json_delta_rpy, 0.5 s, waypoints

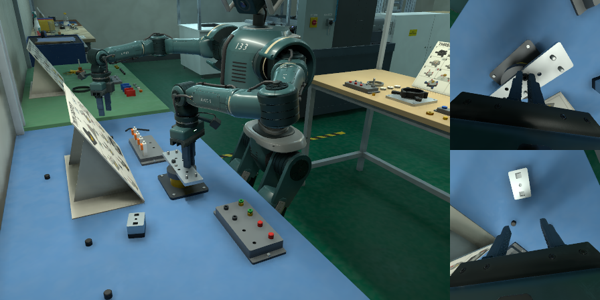R 522 -338 107, 1 1 -100, -50 -87 -1, 58. L 359 199 85, 0 1 -100, 80 60 0, 12. Base. Camera 660 1094 556, -38 -82 -42, -91 42 1

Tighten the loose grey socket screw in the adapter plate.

{"right": {"position": {"x": -0.1, "y": 0.0, "z": 0.0}}, "left": {"position": {"x": 0.6, "y": -0.6, "z": 1.2}, "rotation": {"roll": -0.2, "pitch": -0.2, "yaw": -0.4}, "grip": 0.24}, "base": {"forward": -0.1, "left": 0.1, "turn_left": 0.0}}
